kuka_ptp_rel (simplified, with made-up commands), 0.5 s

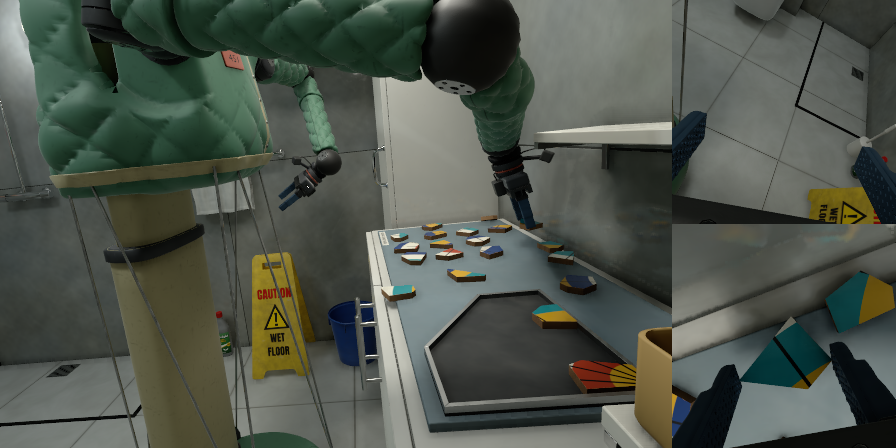R joints 74 15 -100 91 -122 71 -97, 772 136 72, 28 5 -96, 2 -100 -5, 67. L joints 8 97 -73 142 91 -77 64, 64 434 122, -82 -14 -55, -29 94 20, 110. Torso joints 858. Camera 516 -877 305, -20 96 -20, 98 18 -11

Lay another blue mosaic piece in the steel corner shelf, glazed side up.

R: PTP_REL {A1 -5.38, A2 13.61, A3 6.81, A4 11.46, A5 1.05, A6 4.22, A7 33.92}
R: GRIP(58.3)
L: PTP_REL {A1 0.00, A2 0.07, A3 -0.01, A4 -0.26, A5 0.15, A6 0.03, A7 -0.44}
